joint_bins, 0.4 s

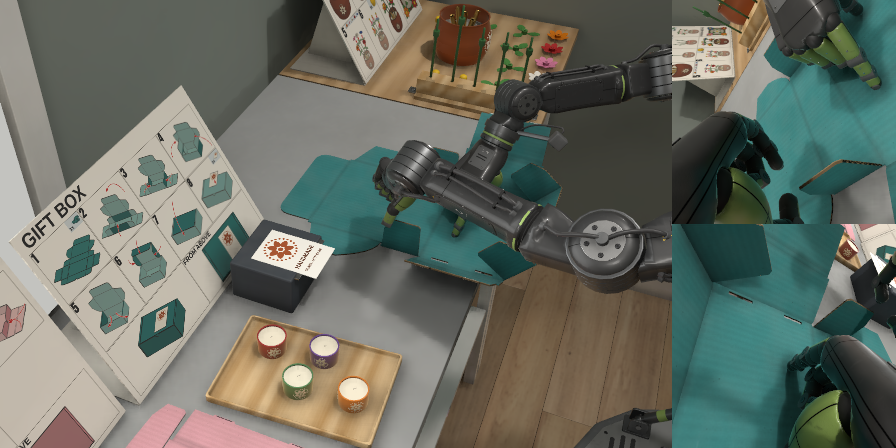R joints 54 20 -61 69 72 -58 -33, 549 -31 15, 0 -2 -100, 37 93 -1, 70, tips 15 -12 123, 15 102 125, 6 43 74, -10 40 66, -22 39 60. L joints 65 15 -55 43 85 -58 -80, 672 95 80, 35 0 -94, -10 99 -3, 13, tips 17 -27 106, 17 -66 107, 6 -43 74, -10 -40 66, -21 -39 59. Torso joints 457. Base. Camera 364 1099 948, 29 -70 -65, -92 -39 1

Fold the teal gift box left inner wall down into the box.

128 128 128 128 128 128 128 148 128 128 128 128 128 128 128 128 128 128 128 128 128 128 128 122 125 130 121 128 133 119 25 128 125 127 128 130 127 128 128 127 128 128 127 128 128 127 128 128 128 128
